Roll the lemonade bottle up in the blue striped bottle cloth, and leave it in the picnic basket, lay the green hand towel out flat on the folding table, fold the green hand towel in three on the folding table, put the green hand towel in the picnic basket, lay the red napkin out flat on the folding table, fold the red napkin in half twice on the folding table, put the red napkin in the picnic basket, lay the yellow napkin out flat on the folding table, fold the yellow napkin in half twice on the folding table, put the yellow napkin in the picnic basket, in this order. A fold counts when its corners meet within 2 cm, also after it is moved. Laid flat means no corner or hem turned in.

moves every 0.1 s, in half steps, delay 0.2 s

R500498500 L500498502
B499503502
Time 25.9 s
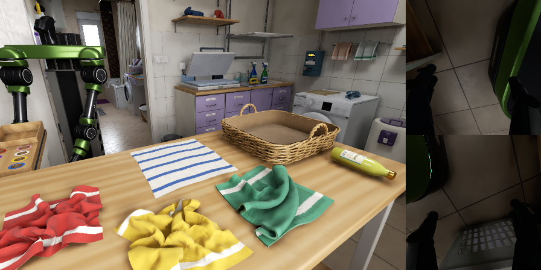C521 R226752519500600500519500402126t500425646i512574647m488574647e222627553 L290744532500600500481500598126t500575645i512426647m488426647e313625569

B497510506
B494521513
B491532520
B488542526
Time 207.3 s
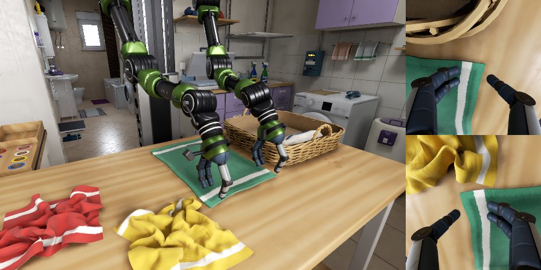C521 R512591373502600495446505584048t500467645i512532647m488532647e446519456 L558592405503600496559495420048t500533645i512468647m488468646e521520503

hold
L499496504
hold
hold
R498498502
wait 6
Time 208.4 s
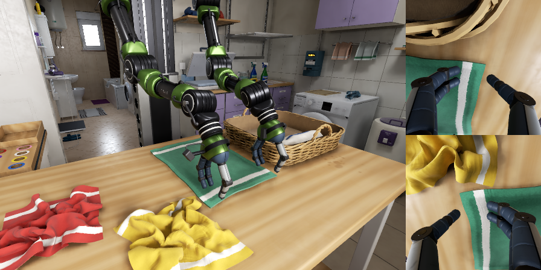C521 R512591373502600495446505584048t500467645i512532647m488532647e446519456 L558591406503600496559495420048t500533645i512468647m488468646e521521504

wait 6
R499502504502500502500 L494502499502502502500
R499506506507502503500 L489506498505502505500
R499510508509502505500 L485510494507502507500
R500510510511502506500 L485512494510502509500
R498510511511502506500 L485512492510504509500
R498510511511502506500 L485512494509504507500
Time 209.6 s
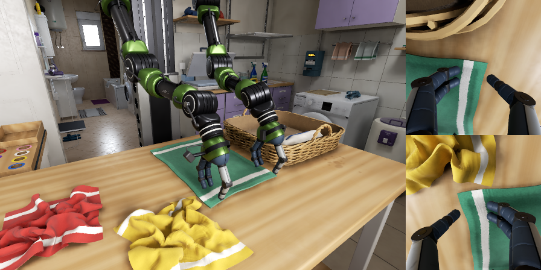C521 R512593374501600498446502584048t500467645i512532647m488532647e447518455 L556593405501600499558499419048t500533645i512468647m488468646e521519502

L489506496
R499502506 L492504499505502503500
hold
L498498502
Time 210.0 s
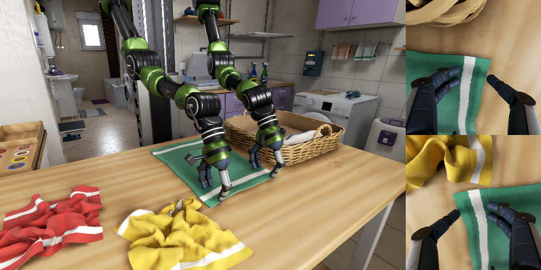C521 R511595375497600504447495585048t500467645i512532647m488532647e449515452 L554595404498600504557504418048t500533645i512468647m488468646e522516497

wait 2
R498500502
R498502502 L498502502
R498504502 L498504502
R498506502 L498506502
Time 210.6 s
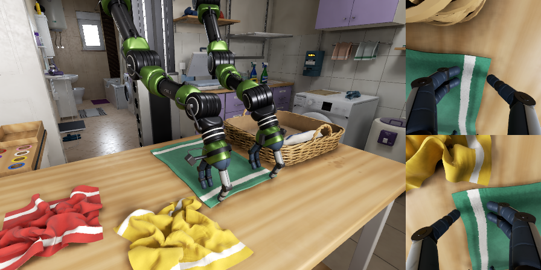C521 R511595375497600504447495585048t500467645i512532647m488532647e449515452 L554595404497600505557506418048t500533645i512468647m488468646e522515496

R498506502 L498506502
R500506502 L499506504
R500506502 L500506502
R498506502 L500506502
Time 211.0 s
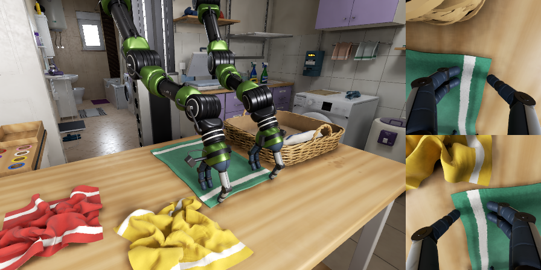C521 R511596375497600504447495585048t500467645i512532647m488532647e449515452 L554596404497600505557506418048t500533645i512468647m488468646e522515496

R498506502t500499500 L500506502
R498508502 L498508502
R498498502 L498498502
hold
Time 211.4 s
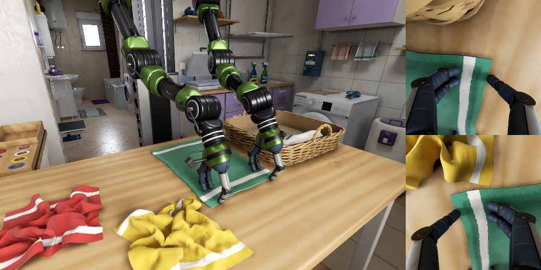C521 R511597375497600504447495585047t500468645i512532647m488532647e450514451 L554597404497600504557505418048t500533645i512468647m488468646e523514495

Rt500498501m500499499
hold
hold
hold
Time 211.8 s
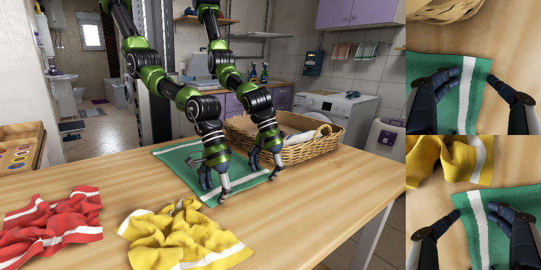C521 R512597375497600504447495585048t500467645i512532647m488532647e450514451 L554597404497600504557505418048t500533645i512468647m488468646e523514495

hold
R498502502 L498502502
L499504504
R498504502t500498500 L499506504
L499508504
hold
R498504502 L499506504
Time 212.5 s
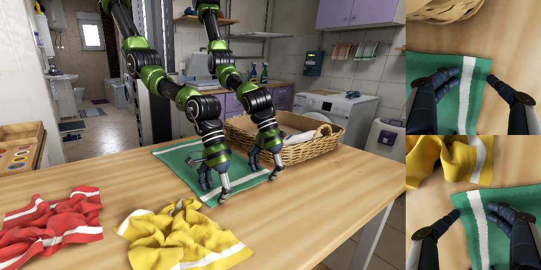C521 R511597375497600504447495585048t500467646i512532647m488532646e450514451 L554597404497600504557505418048t500533645i512468647m488468646e523514495

hold
Rm500501501
Lm500500501
Li500501500
Rt500498501 Lt500501501
hold
Ri500499500
L499506504
R497506505t500505500i500495500m500495500 Lt500495500i500505500m500506500
R495506507 L497506507
R493506509t500505500i500495500m500495500 L495506509t500495500i500505500
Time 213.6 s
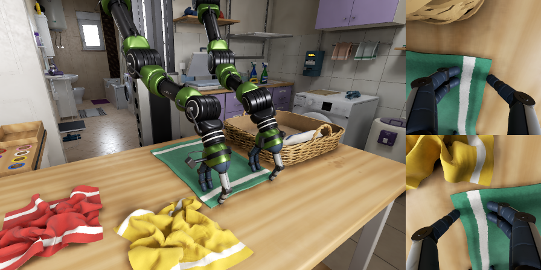C521 R511597375498600504447496585048t500467646i512532647m488532647e450514451 L554597404497600504557505418048t500533646i512468647m488468647e523514495

R492504512t500505500i500495500m500494500 L492506513t500494500i500505500m500506500
R492504512t500505500i500495500m500494500 L492506513i500505500m500506500
R492504512t500505500i500495500m500495500 L492506513t500494500i500505500m500506500
R492506512t500505500i500495500m500494500 L492506513t500494500i500505500m500506500
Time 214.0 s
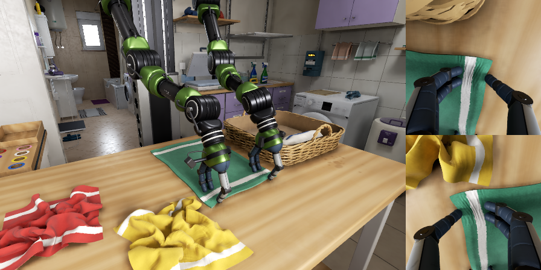C521 R511597376498600504447496585038t500472645i512527647m488527647e449515452 L554597404497600504557505418039t500529646i512473647m488473647e522515496

R492506512t500505500i500495500m500494500 L492506513i500505500m500506500
R492504512t500505500i500495500m500495500 L492506513t500495500i500504500m500506500
R492504512t500505500i500495500m500495500 L494506511t500495500i500504500m500505500
R491506510t500504500i500496500m500495500 L494506511t500495500i500504501m500505500
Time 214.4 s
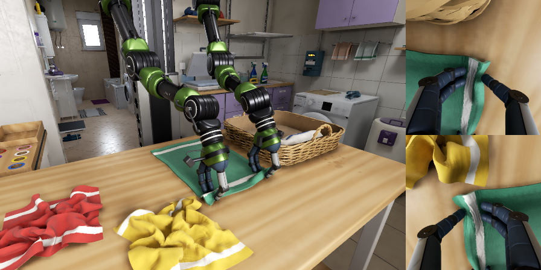C521 R510597377498600504447495585027t500477645i512521646m488521647e448516453 L553597405497600504557505418026t500523646i512479646m488479647e522516498

R491506510t500504500i500496500m500495500 L494506511t500495500i500504501m500505500
R492504512t500504500i500496500m500495500 L494506513t500495500i500504500m500505500
R492506512t500504500i500496500m500495500 L494506511t500495500i500505500m500505500
R492506512t500504500i500497500m500496500 L494506511t500495500i500504500m500504500
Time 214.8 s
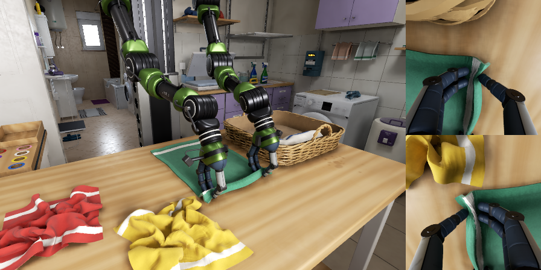C521 R509597378498600504447495585016t500483645i512516646m488515646e447517454 L552597406497600504557505418016t500517646i512484647m488485646e521517499

R493504509t500504501i500497501m500496501 L494506511t500495500i500504501m500504501
R493504509t500504500i500497501m500496500 L494506511t500495500i500504501m500504501
Rt500505500i500497501m500496500 Lt500494499i500504500m500504500
R495508507t500501499i500496500m500495500 Lt500493499i500505500m500505500
